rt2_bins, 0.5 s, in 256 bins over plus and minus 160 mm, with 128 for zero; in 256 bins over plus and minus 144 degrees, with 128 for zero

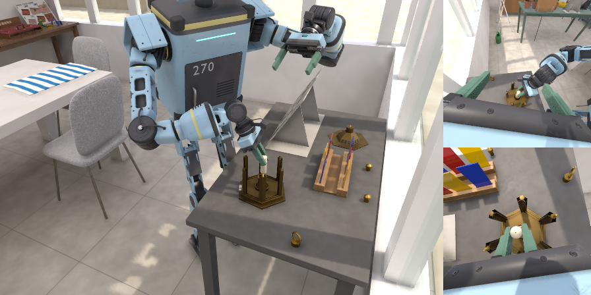R 464 -30 146, 39 30 -87, 61 -79 0, 21. L 466 65 462, 26 -78 -57, -96 -25 -10, 110. Base. Camera 1180 -611 806, -72 42 -55, 52 85 -4

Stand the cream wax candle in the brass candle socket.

0 128 128 122 128 128 128 232 128 128 128 128 128 128 0 128 128 128
